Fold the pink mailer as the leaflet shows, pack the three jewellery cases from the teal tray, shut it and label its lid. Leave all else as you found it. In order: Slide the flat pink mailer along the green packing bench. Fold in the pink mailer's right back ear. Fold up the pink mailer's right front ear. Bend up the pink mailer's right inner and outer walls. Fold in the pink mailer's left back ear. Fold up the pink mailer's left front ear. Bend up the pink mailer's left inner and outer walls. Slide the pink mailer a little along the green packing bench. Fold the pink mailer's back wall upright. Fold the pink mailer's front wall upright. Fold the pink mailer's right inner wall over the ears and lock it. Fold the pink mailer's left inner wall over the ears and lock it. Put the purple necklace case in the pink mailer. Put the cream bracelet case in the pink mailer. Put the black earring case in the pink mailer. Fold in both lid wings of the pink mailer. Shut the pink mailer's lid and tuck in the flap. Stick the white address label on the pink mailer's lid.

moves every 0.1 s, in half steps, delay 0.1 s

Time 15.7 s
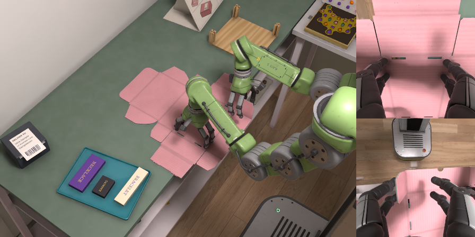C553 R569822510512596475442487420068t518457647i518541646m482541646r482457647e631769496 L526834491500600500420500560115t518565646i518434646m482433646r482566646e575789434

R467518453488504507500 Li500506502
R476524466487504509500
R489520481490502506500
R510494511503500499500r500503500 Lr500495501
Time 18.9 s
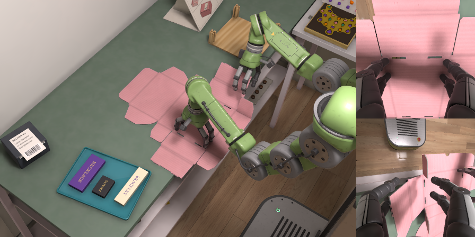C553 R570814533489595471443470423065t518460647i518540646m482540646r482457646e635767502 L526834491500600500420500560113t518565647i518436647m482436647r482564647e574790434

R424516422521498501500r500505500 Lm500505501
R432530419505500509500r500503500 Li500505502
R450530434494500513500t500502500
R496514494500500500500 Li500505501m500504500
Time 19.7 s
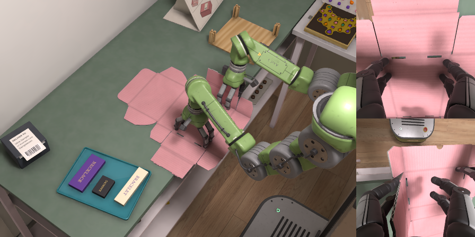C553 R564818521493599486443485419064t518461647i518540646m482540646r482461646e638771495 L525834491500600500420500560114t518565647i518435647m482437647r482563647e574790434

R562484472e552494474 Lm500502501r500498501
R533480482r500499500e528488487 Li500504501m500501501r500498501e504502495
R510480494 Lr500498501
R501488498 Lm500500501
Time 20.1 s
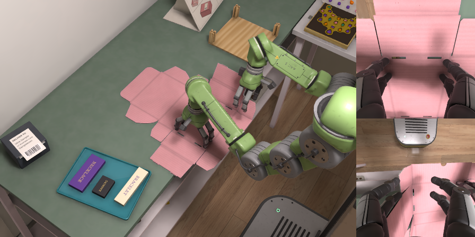C553 R575814516494599487443486419065t518460647i518540646m482540647r482460647e645769491 L526834491500600500420500560113t518565647i518436647m482438647r482564647e574790435

Li500503501m500499500r500499501
hold
Li500502500m500499500
R495498497500496500500t500497500i500503500m500503500r500496500 Lr500501500
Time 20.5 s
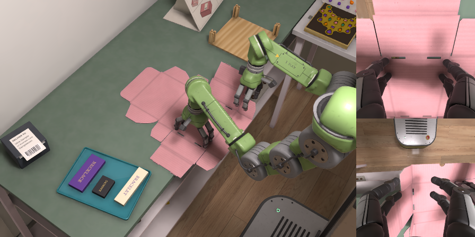C553 R575814516495599487443486419065t518460647i518540646m482540647r482460647e645769491 L525834491500600500420500560113t518565647i518436647m482437647r482563648e574790434

R475494492502478501500t500491500i500509500m500509500r500491500 Lm500498500
R457490488504460502500t500486500i500514500m500514500r500486500 Lr500502499
R455492492505448503500t500483500i500517500m500517500r500483500e459492511 Li500501500m500498499
R462496500505442503500t500484500i500517500m500517500r500483500e462494510 Lm500497499
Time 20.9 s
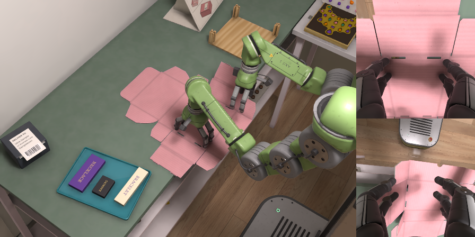C553 R568812515497599488466488407092t518446647i518553647m482553647r482447647e638767493 L525834491500600501420500560113t518565647i518436647m482437647r482563647e574790434

R467500504505440503500t500488500 Li500501500r500503499
R466502506507438503500t500494500 Li500500501
R466506506506438505500 Li500500501m500498500r500503500
R467508509505440504500t500501500 Lm500499500r500503500
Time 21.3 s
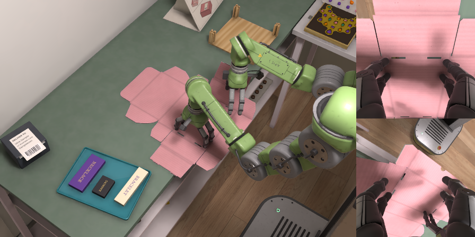C553 R560813516500600491511491401114t518434647i518564647m482564647r482435647e631765495 L525834491500600500420500560113t518565647i518436647m482434646r482564646e574790435

R469510509505440503500 Li500499501m500501500
R469514509507438503500
R471516510507438503500
R474520512507440503500 Li500499500
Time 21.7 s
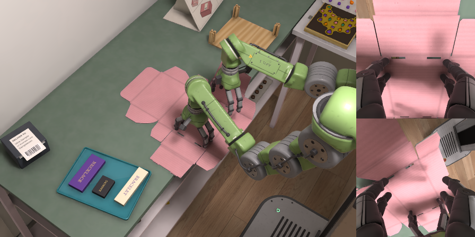C553 R554816518501600495549495413113t518435647i518565647m482564647r482435647e626763496 L525834491500600500420500560113t518565647i518436647m482435646r482565647e574790435

R475526515506442505500 Li500498500
R478536514505446504500
R482556514504466502500
R488570512502486501500
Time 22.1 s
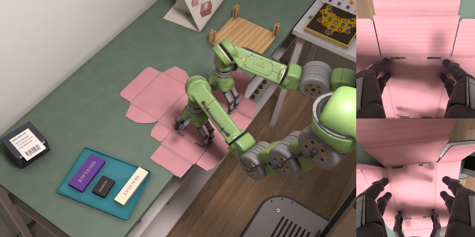C553 R549824522501600499580499441113t518435647i518565647m482565647r482435647e621765498 L525834491500600500420500560113t518565647i518436647m482435646r482566647e574790435

R495560506 Li500497499
R499540502501500503500 L505508494
R500528500 L505498494
R501520498 L504484495
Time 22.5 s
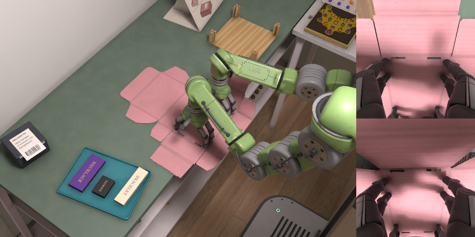C553 R547834523499600500582500442114t518435647i518566646m482565647r482435647e621769498 L526834491500600500420500560115t518565647i518434646m482435646r482567646e574790434

R505518498 L501464498i500499500r500499500
R506518496 L500458500i500501500r500498500
L500472500
Ri500498501r500501500 L500490500
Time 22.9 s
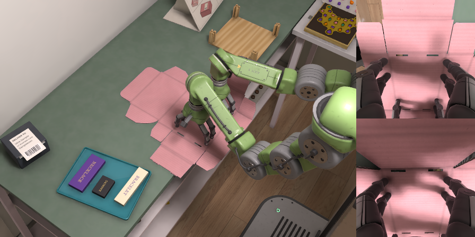C553 R547834523500600500582500442115t518435647i518567646m482566646r482434647e620768498 L526827491500600500420500560115t518565647i518434646m482435646r482565647e574789435

Rm500498501
Ri500497501
Rt500499500m500497501r500501500 L496496498501496498500t500497500i500504500m500504500r500496500
Ri500496501 L485482495501482494500t500491500i500510500m500510500r500491500
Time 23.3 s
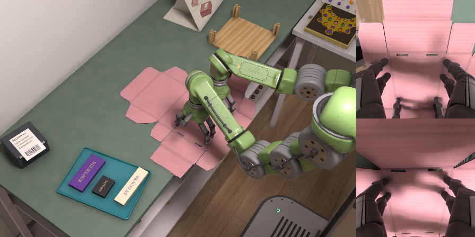C553 R547834523500600499582500442116t518435647i518567646m482566646r482434646e620768498 L526826491500600500419500559113t518565647i518436646m482436646r482564647e573789435

R506516496 L472468493501468489500t500489500i500513500m500513500r500488500
Rm500497501 L462466491502456486500t500490500i500513500m500513500r500488500
L455470487503446484500t500494500i500513500m500513500r500488500
Rr500502500 L445470485502440481500t500495500i500506500m500506500r500490500
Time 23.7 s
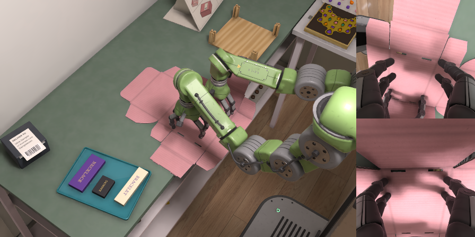C553 R547834523500600499582500442116t518435647i518566646m482566646r482434646e620768498 L518820489509600503406508532086t518553647i518451646m482451646r482550646e566783437

Rt501500499i500495501m500496501 L438472486503438479500t500495500i500506500m500506500r500495500
R506514496505502504500i500495502 L437476488503438479500t500493500r500496500
R509512495508502511500e531512486 L436480489502438481500t500500501i500507500m500507500r500494500
R509510495510502516500 L437484492504438482500t500489499i500523497m500523497r500477497
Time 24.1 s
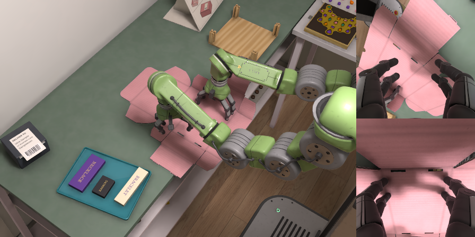C553 R547834523497600502582503442116t519435646i518567646m482566646r482434646e622769497 L505815486521597512404523487074t518547647i518457646m482457646r482543646e553775437

R510510494512502517500t500500501i500494502m500495502r500502501 L443486495504438482500t500498500i500500501m500500501r500500501
R509510495514502518500i500494502m500495502 L449490500502438481500t500497500i500495501m500494501r500505501
R509510495513502519500i500494502r500503502 L457498506502438481500t500499500i500491501m500490501r500509501
R509510495511502519500i500494502m500495502 L469508518504438482500t500500499i500495500m500495500r500505500
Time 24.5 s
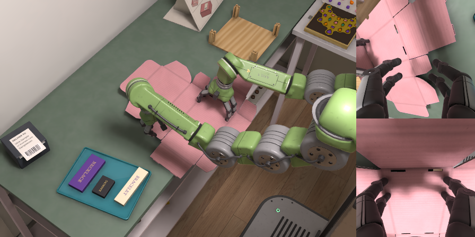C553 R548832523486599510581517443116t519435647i518566646m482566646r482434646e630772494 L494813487527593525423536447067t518543647i518460647m482459647r482541647e543771435

R509512495512502517500i500493502 L483518532504438482500t500500499e495488497
R506512496511502514500r500504501 L494528531502454487500t500501500
Rt499501500 L500536518502478496500
Rm500495502 L504546506
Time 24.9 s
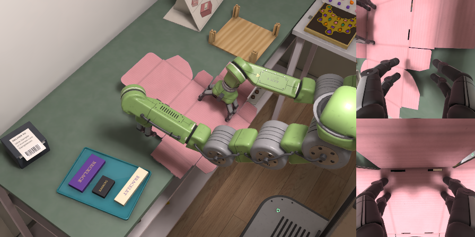C553 R548831522478596515579526444115t519434647i518566647m482565647r482434647e636773492 L491819492526590535448544427069t518543646i518458647m482458647r482542647e543770435

Rm500495501 L502546501500500500500
L509534513
Ri500493502r500505501 L525514532
R502520501496502494500 L532490540492500507500
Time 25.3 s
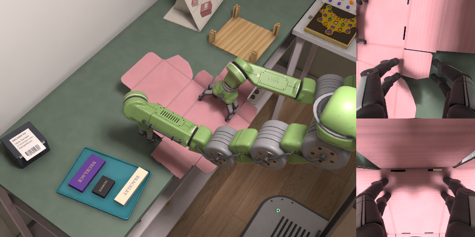C553 R548831523479596515579526444115t518435646i518566647m482566646r482434647e636773492 L494826495526590535448544427069t518543646i518458647m482458647r482543647e545771436

R498524504486502482500m500494502 L534468536478500518500
R497526505481500475500 L536470541466500524500
R498526504481500475500t500501501i500493502r500506501 L537488558463500527500
R501524503487502481500 L540498566473500518500t500497501
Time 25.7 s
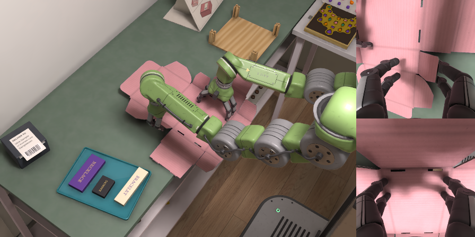C553 R547833523495600503582506443115t518435646i518566647m482565647r482434646e623768497 L500821504511598516443519420070t518544646i518458647m482458647r482543647e552771445

R504520500494502490500i500492501r500506501 L545500568490500506500
L546510562506500496500t500498500
Rt501501500m500493501r500506501 L543528554516500490500
R506516496502500501500i500492502 L520518523510500494500
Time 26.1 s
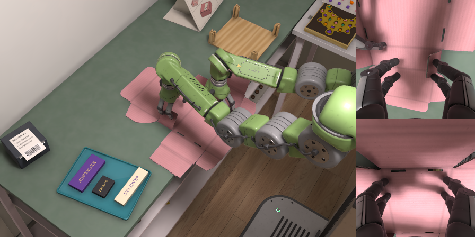C553 R547834523500600499581500442114t518434647i518564646m482565647r482435646e620767498 L509824518511598516443520420069t518542647i518458647m482458647r482543647e555769452

L485486480494500504500
L461474448487500509500t500501500
Ri500493502r500506502 L452488433489500508500
L486500422496500500500
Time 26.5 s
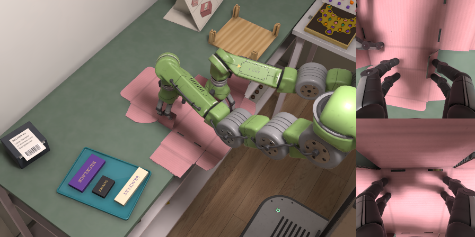C553 R547834523500600500582500442114t519435647i518565646m482565646r482435646e620767498 L503822509507599511442513420069t518542647i518458647m482457647r482543647e554769450

L540504413500498491500
Rt500501500 L576504406506498483500
L583506400509498473500
Rm500494502 L574508400509496467500
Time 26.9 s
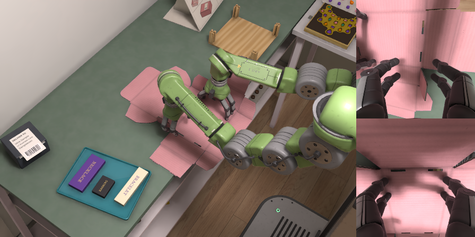C553 R547834523500600500582500442113t519435647i518565646m482565646r482435646e620767498 L516822490518597515445522419069t518543647i518458647m482457647r482543647e562783435

L564510409510496465500
L559512409510498465500
L561516401510498469500
L556524402507498477500
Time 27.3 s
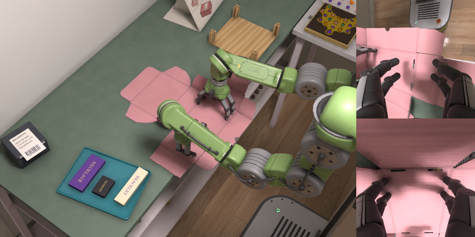C553 R547834523500600500582500442113t519436647i518565647m482565647r482435647e620767498 L529825470539589523454541421069t518543647i518458647m482457647r482543647e572781420

Rt499500500e505510498 L540536435e540490464
L521544470e520506485
Ri500494502 L508544493e506514496
L506540505
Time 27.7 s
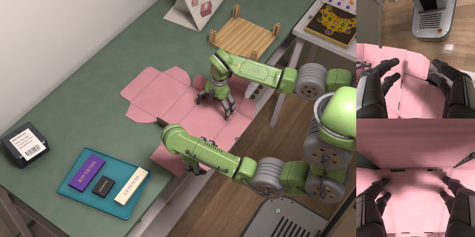C553 R547834523500600499582500442113t518435647i518564647m482564647r482435647e620767499 L535833460544587524457544421069t518543647i518458647m482458647r482543647e578782414

Rm500495501 L517522526
L528498538
Rr500506502 L526462533492502507500
L523436526481506513500
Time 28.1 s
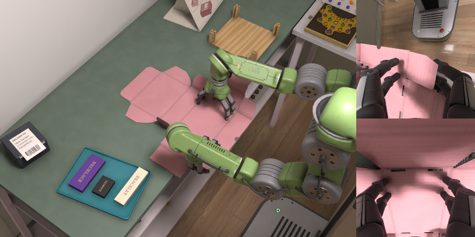C553 R547834523500600500582500442113t518435647i518565647m482565647r482435647e620768498 L539833466542588522455541420073t518546647i518458647m482457647r482543647e580783416

Rt501500500 L534434541467510522500
L546448557461512526500t500496500
L551466569473508518500
Rm500496501 L549484568
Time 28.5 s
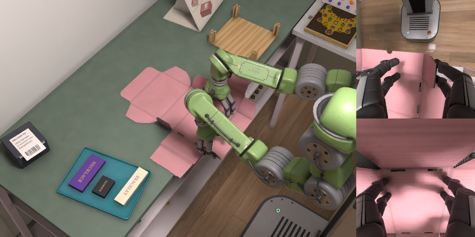C553 R547834523500600500582500442113t519435647i518565647m482564647r482435647e620768498 L546822474529596500446516418070t518544647i518458647m482457647r482543647e582776421

Ri500494501 L543504558504498497500
L533520547511496492500
L522526533513496491500t500501500
L511518514r500497499
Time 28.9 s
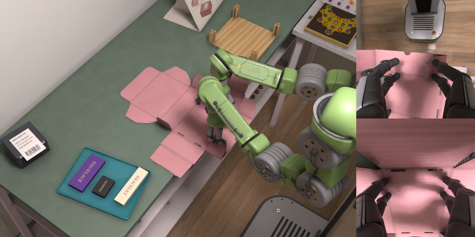C553 R547834523500600500582500442114t519435647i518565647m482564647r482435647e620768498 L554825487532595503448520417068t518542647i518458647m482457647r482545647e582780427

Ri500494502 L490490484496502503500
Rr500506501 L472470458487504509500
L465474448487504509500
Ri500494502m500497501 L468490451490504506500
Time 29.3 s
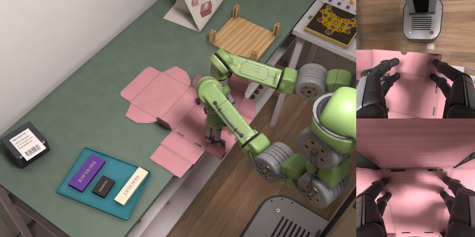C553 R547834523500600500582500442114t519435647i518565647m482564647r482435647e620768498 L550821480528596497445513417069t518543647i518458647m482457647r482542646e582775425

L473500460496502503500r500501501
L478504472
Rt499499500 L489504486
hold
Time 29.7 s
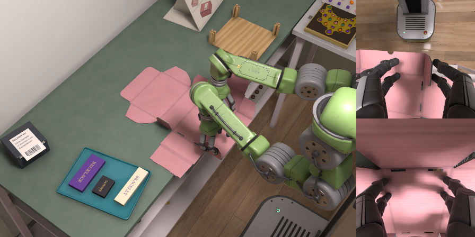C553 R547834523500600500582500442114t519435647i518565647m482565647r482435647e620768498 L545822474527596496445512418069t518543647i518458647m482457647r482543647e582774423

hold
hold
hold
hold
hold
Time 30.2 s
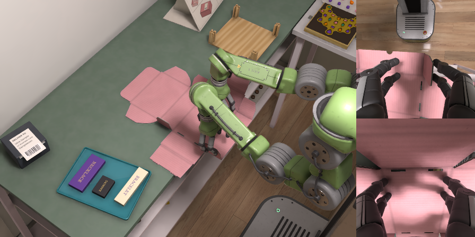C553 R547834523500600500582500442115t518435647i518565647m482565647r482435647e620768498 L545822474527596496445511418069t518543647i518458647m482457647r482543647e582774423

hold
Rt501500500m500497501 L463492462511498496500t500498500i500502500m500502500r500497500
Ri500494501 L424484422521496492500t500494499i500509499m500508499r500492499
L405486406526496492500t500498500i500502500m500502500r500498500
L403496411526496492500
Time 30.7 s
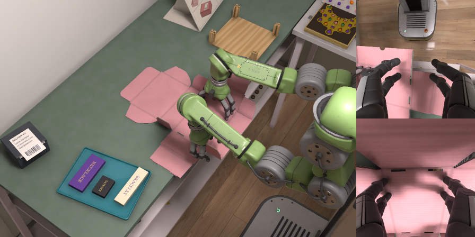C553 R547834523500600500582500442115t519435647i518565647m482565647r482435646e620768498 L533820462530595508447524419060t518539646i518463646m482462646r482538647e579772417

Rt500501500 L409524421527494491500
Rm500498501 L424554432527494491500r500501500
L457570460520496494500
Rr500505502 L490572489512498499500
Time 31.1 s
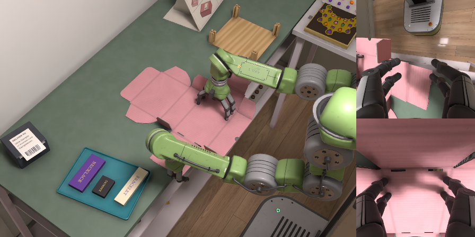C553 R547834523500600500582500442114t519435646i518565646m482565647r482435646e620768498 L517829448536589527452543423064t518540647i518460647m482460647r482540647e569777413

R508516497i500494502 L517548519
L530510539
L528460538
L520422527499500502500
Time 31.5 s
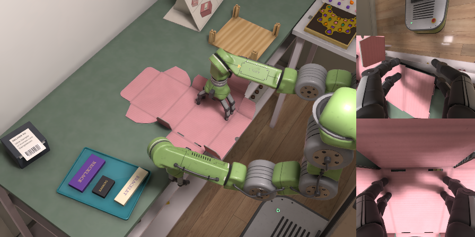C553 R547834523500600500582500442114t519435647i518565647m482565647r482435647e620768498 L521833453536589528452544424064t518540647i518460647m482460647r482540647e571782413

L517410539495500506500
Rr500505501 L521418563489502513500
L522440588486504520500
Rr500505501 L527466602483504525500r500497500
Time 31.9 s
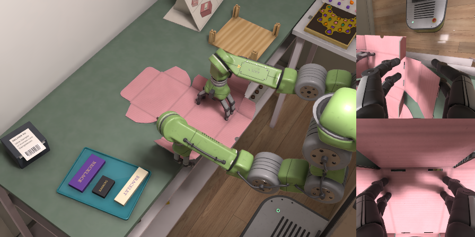C553 R547834523500600500582500442113t519435647i518565647m482564647r482435647e620768498 L525815466527594522448533421064t518540647i518460647m482460647r482543647e574775418

Ri500495501 L539494603485502526500
Rm500499500 L551514598494502522500r500496500
Rr500505501 L554528590506500510500r500499500
L545528573512500499500t500498500
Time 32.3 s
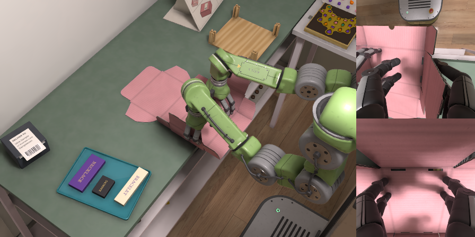C553 R547834523500600500582500442113t519435647i518565647m482564647r482435647e620768498 L534817487513598516443521420066t518542647i518460647m482460647r482541647e578781426

Rt500499500 L506516510500500500500r500498500
L474500448486500506500t500498500
Ri500496502m500500501 L493492421486500506500
R508514497t499500500 L533490423492502503500r500500499
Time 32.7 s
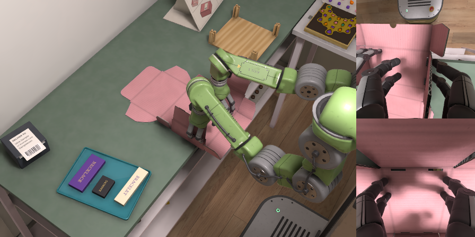C553 R547834523500600500582500442114t519435647i518565646m482565647r482435646e620768498 L534818481511599511443516420064t518540647i518460647m482460647r482540647e580781424

R508504497r500505501 L554484437496510505500r500501500
R505492494 L557480456495522511500r500501500
R487484472i500496501 L543482481495540520500
R468482451i500500499m500500499r500500501 L527486500496554527500t500501500
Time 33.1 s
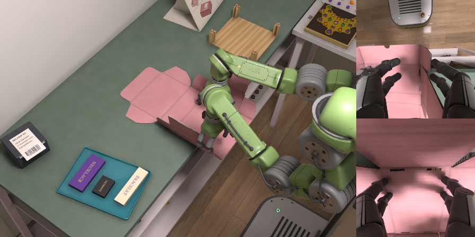C553 R546832521500600500582500442111t518435646i518561648m482564647r482439647e620767497 L544815472504600508429508430064t518540647i518460647m482460647r482540647e591780414

R463500447500502500500t501500500i500503498r500497499 L516492508495560529500
R470518457m500501499r500496499 L513498511496562531500
R483524474i500503499 L513506511496562531500
R495522493i500502500 L512510512496560531500
